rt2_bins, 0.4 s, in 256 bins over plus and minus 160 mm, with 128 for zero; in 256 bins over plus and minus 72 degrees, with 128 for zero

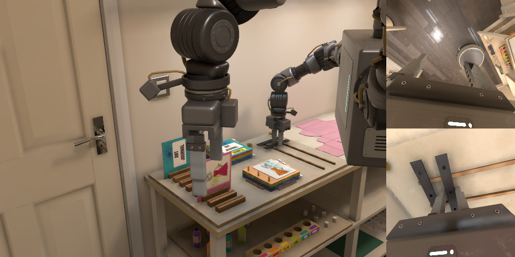R 324 -653 815, 0 0 -100, -77 64 0, 24. L 384 501 1247, 0 0 -100, 0 -100 0, 110. Base. Camera 258 1029 1521, 25 -90 -35, -97 -25 -4

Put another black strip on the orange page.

0 128 128 133 128 128 128 255 128 128 128 128 128 128 0 128 128 128
